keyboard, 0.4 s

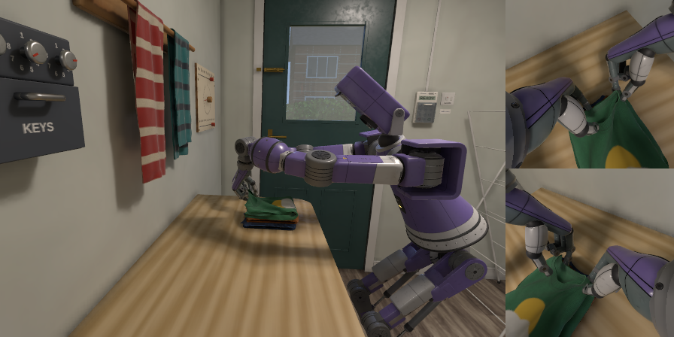R -8 357 1118, 54 74 -40, -84 42 -34, 0, tips 15 37 125, 17 51 126, 6 45 63, -10 43 56. L 0 345 1039, 55 82 17, 84 -54 -9, 15, tips 15 -26 124, 15 -67 125, 7 -43 74, -10 -41 66. Base. Camera 449, 0 21 98, 100 -2 0

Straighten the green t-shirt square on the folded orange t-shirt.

L> d2 f1 s12 e2
